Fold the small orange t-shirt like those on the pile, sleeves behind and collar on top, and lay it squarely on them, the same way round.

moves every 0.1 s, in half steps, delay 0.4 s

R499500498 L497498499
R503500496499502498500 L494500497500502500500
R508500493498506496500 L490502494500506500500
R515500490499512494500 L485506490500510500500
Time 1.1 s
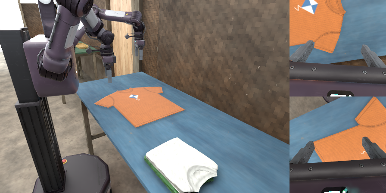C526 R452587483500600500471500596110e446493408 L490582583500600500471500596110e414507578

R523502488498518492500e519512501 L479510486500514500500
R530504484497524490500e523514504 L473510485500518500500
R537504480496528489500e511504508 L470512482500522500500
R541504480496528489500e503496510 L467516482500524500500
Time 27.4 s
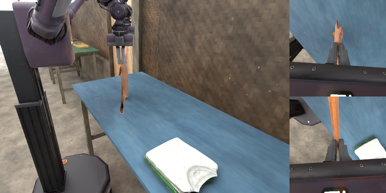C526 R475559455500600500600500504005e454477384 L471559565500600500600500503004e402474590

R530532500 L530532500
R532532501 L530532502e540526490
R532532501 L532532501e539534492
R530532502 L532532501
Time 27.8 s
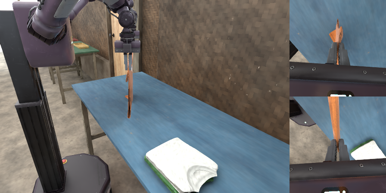C526 R483566455500600500600500503005e458479387 L479566565500600500600500504004e410476588

R530532500e518506520 L530530502
R532530501 L532530501
R532530501e523520517 L531530499e539532483
R532530501e525532512 L532530501e538540486
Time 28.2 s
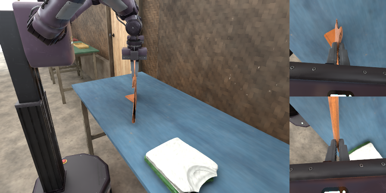C526 R490574455500600500600500503005e463481390 L487574565500600500600500504004e417481586

R534530500e524530514 L532530501
R534530500e522528515 L532530501
R532530501e523530517 L530530502
R530530502e521528518 L530530502e536536474
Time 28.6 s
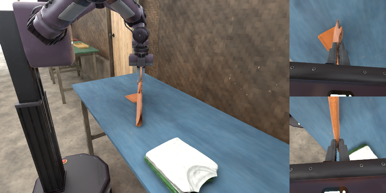C526 R498581455500600500600500504005e467484393 L494581565500600500600500504004e425487583

R530528502e519520522 L532530501e536544474
R530526500 L530528502e534540470
R525524500e516522516 L524524503
R519520501e516528512 L519518501
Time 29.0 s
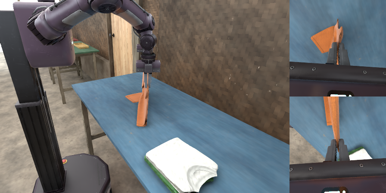C526 R506588455500600500600500503005e471491396 L502588566500600500600500504004e432493579

R513512500e512520514 L513512500
R509508500 L507508501
L500504500
hold
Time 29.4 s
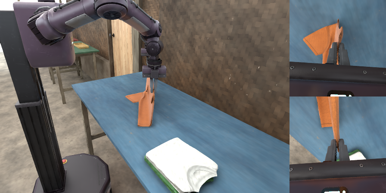C526 R513595456500600500600500504005e474495399 L510595566500600500600500504004e438500574

R498498501
hold
hold
R497498499
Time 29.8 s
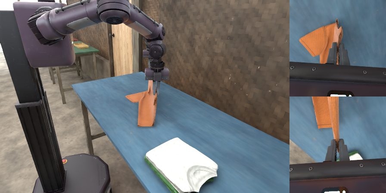C526 R516597456500600500600500503005e476498400 L512597566500600500600500503004e440502571

hold
L495498503
hold
hold
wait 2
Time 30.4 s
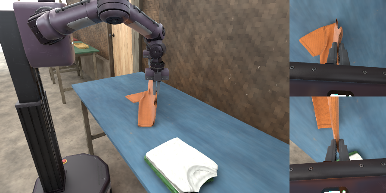C526 R516597456500600500600500503005e476498400 L512597566500600500600500504004e440502571

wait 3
R496504500 L493504499
R491510500 L491512500
R488514500 L488516500
R486516499 L484516500
R478518498501500493500 L478520501501500493500
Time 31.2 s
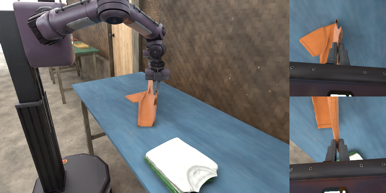C526 R516597456500600500600500503005e476498400 L512597566500600500600500504004e440502571

R472520499501500486500 L473522501500500488500
R468524499500500484500 L468522499500502484500
R466526500500500484500e499524485 L466524500500502484500
R468528499500500484500e499532485 L466528500500500484500
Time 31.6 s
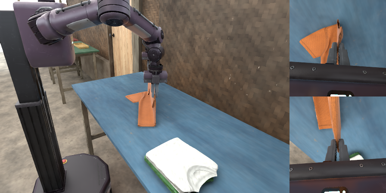C526 R514600456500600500600500503005e476499400 L510600566500600500600500504004e439503573

R470528498500500484500e499526489 L470528498500500484500
R468526499501500486500e499522489 L470528498500500484500
R467526498501500486500 L468528499500500484500
R467528498500500484500e503526496 L465528499500500484500e465526533
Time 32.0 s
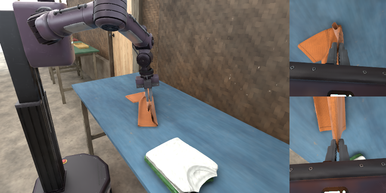C526 R507607456513599500599487503005e474502394 L503607566512599501599488503004e431504584

R465528499500500484500e503532496 L466528500500500484500e464532531
R468526499501500486500e502532499 L469528501500500484500e466532530
R468526499501500486500e505528502 L470526498500500487500
R468528499500500484500e505530504 L469526497500500487500e465530519
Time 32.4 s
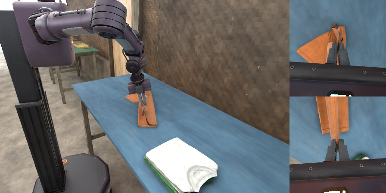C526 R500613455524597501597476503005e474507391 L497613566524597501597476503004e423507593

R467528498500500484500e503540501 L467528498500502484500e457534526
R467528498501500486500e501538502 L468528499500500484500e457532521
R467528498500500487500e504532511 L468528499500500484500e460536519
R468528499500500487500e503538510 L467528498501500486500e459536518
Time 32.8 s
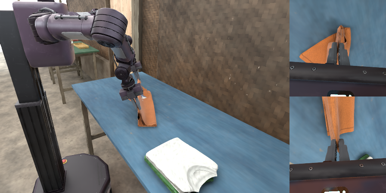C526 R493620455535594501594465503005e474514390 L490620566535594501594465503004e414513599

R468528499501500486500e497544504 L468528499501500486500e460528510
R469528497501500486495e498538508 L470526498500500484500e459526509
R469528497501500486500e502530517 L467526498499500485500e458528507
R470526498500500487500 L470526498500500487500e467524507
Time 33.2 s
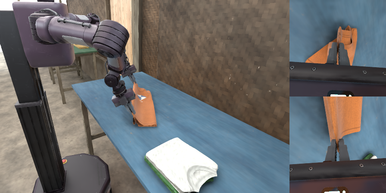C526 R487625455544590501590456503005e474522391 L484626565544590501590456503004e404520604

R472522499500500488500 L474522498500500488500e475518504
R478518498501500490500 L477520499501500490500e482520501
R483516498501500493500 L479516500500500491500e482518501
R485512497499500494500 L486510499501500493500e487514500
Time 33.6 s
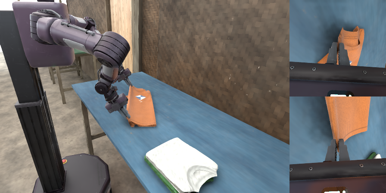C526 R480632455554584502584446503005e474530393 L477632565554584502584446503004e395527607

R487508498500500496500 L488506500e492514498
L493504499501500497500
L497500499
hold
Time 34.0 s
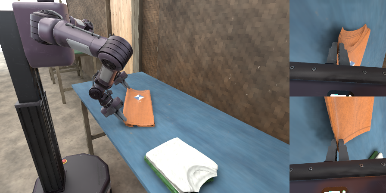C526 R475637455560580502580440503004e476534399 L472637565560580502580440503004e390531608

hold
hold
L499498498
L501498497
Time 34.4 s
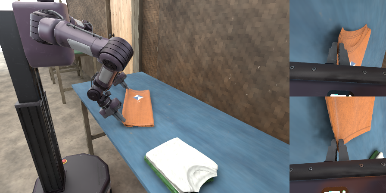C526 R474638455561579502579439503004e477535401 L471638565562579502579438503004e388532608

L503498496
hold
hold
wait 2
R495502498501500497500 L495500498501500497500
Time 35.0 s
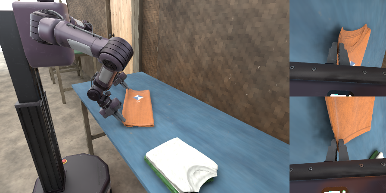C526 R474638455561579502579439503004e477535401 L471638565562579502579438503004e388532608

R493504499500500496500 L492502498
R490504499499500494500 L490504499500500496500
R487504498500500496500 L488504500499500494500
R488504500502500495500 L486504499501500493500e486514499
R488506500501500493500 L487504498502500495500e484514500
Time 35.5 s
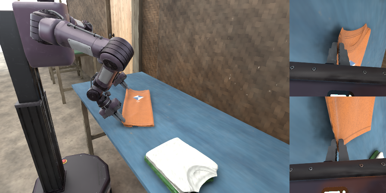C526 R474638455562578502578438502004e477535402 L471638565562578503578438503004e388532608

R489504497 L488504500500500496500
R492504498500500496500 L492502498500500496500
L495502498
hold
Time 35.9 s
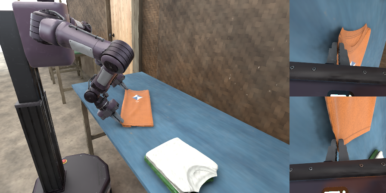C526 R472639455565576502576435502004e477538404 L468639565565576503576435503004e386534608

hold
hold
hold
hold
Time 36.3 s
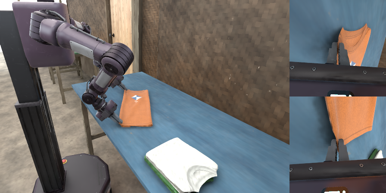C526 R470640455567574502574433503004e477541406 L467640565567574502574433503004e384535607

hold
R498500496
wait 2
R499498498
R499498498500500500510 L499498498500500500510
R502496499 L501494497
R505494497500500500520 L504492498500500500520
R506492499 L506492499
R506494499 L506492499
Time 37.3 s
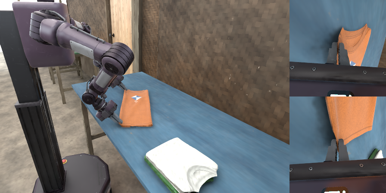C526 R470640454567574502574433503004e477540406 L467640565567575502574433503004e384535607

R502496499
L497498499
R493498499 L492498498
R487496498 L487496498
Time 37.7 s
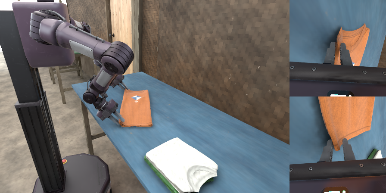C526 R472639454567574502574433503024e477539405 L468639565566575502575433503018e384535608

R483494498 L483492498
R478490498 L478490498
R474488498 L476488497
R474486498 L475484496
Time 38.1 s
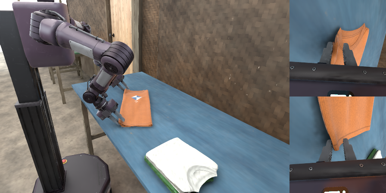C526 R471639454567574502574433503024e477539404 L468639565566575502575433503024e384535608

R476484497 L476482497
R480480497 L478480498
R481478499 L481478499
R483478498 L483478498
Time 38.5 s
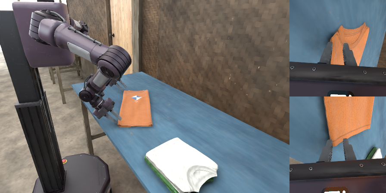C526 R467637454567574502574433503024e475542401 L464637565567575502575433503024e380533608

R485478497 L486476499
R487478498 L487476498
R492482498 L492482498
R496488500 L495488498
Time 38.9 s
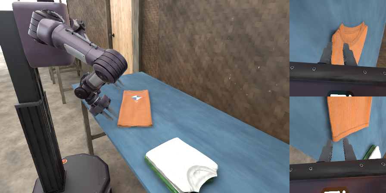C526 R462633454567575502574433503024e472544397 L459632564566575502575433503024e375531609

R497494499
hold
hold
R505500497501500502500 L500498496498498501500
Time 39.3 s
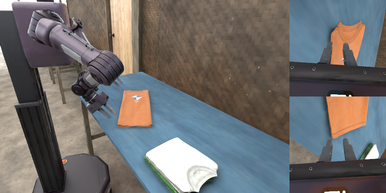C526 R460628454567574502574433503024e469545392 L457628564567575502575433503024e370528609

R512500498500500504503 L502496492496496502503
R519500497500500509500 L507496487493492504500
R527500495501500511505 L508496482490488508505
R535502497500500513500 L511494478489486508500
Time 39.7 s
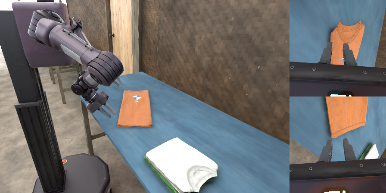C526 R460627454567575502575433503024e469545392 L456627564566575502575434503024e369528609

R538502500501502515500 L510494476487484509508
R537500500506508515503 L508494477487484509500
R534498500509514513500e440536457 L508496477490486510500
R533498498509516513500e456538478 L506498478491486509503
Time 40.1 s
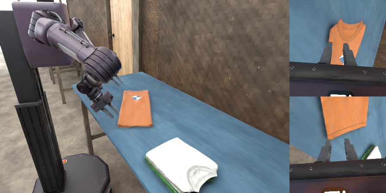C526 R465628454561579502579439502029e468541387 L458627561563578502577437513026e372528609

R542496502510518515500e478534501 L507496476490484510500
R549498505511524517505e500528512 L510496472486480512500
R549498507512526518500 L511496469486478512500e557506492
R547496511512526518503 L508498468488478511505
